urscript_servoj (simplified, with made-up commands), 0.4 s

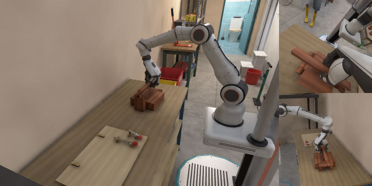R joints 19 31 80 -36 105 140, 599 -211 152, 33 -7 -94, -93 17 -33, 24, tips 22 44 176, 34 89 178, 10 90 178, -14 61 79, -31 60 72. Torso joints 460. Base. Camera 258 953 710, 30 -83 -47, -94 -33 -3
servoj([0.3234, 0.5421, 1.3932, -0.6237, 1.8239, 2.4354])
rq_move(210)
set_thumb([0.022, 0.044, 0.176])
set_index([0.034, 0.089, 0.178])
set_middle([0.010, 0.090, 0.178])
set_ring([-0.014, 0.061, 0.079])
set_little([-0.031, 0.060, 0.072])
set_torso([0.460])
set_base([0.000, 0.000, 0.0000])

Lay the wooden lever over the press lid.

servoj([0.3214, 0.5537, 1.3933, -0.6319, 1.8297, 2.4344])
rq_move(237)
set_thumb([0.026, 0.078, 0.164])
set_index([0.031, 0.071, 0.172])
set_middle([0.008, 0.073, 0.170])
set_ring([-0.014, 0.062, 0.079])
